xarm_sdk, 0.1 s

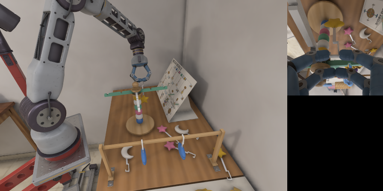R 753 85 1018, -16 -47 -87, 93 -36 2, 13, tips 18 -15 131, 18 14 131, -18 6 130, -18 -6 130. Base. Camera 457 -575 1382, 35 77 -53, 89 -45 -8
arm.set_servo_cartesian([753.0, 85.2, 1018.3, 178.7, 29.8, 68.5])
arm.set_gripper_position(89)
arm.move_thumb(18.5, -15.3, 130.9)
arm.move_index(18.4, 14.0, 130.5)
arm.move_middle(-18.4, 6.3, 130.0)
arm.move_ring(-18.4, -6.3, 129.8)
base.move(0.0, 0.0, 0.0)

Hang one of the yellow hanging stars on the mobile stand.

arm.set_servo_cartesian([737.3, 91.7, 1018.1, 179.1, 29.7, 68.5])
arm.set_gripper_position(0)
arm.move_thumb(18.5, -11.3, 128.9)
arm.move_index(18.4, 9.5, 129.5)
arm.move_middle(-18.4, 3.8, 128.6)
arm.move_ring(-18.4, -3.1, 128.4)
base.move(-0.2, -0.1, 0.0)
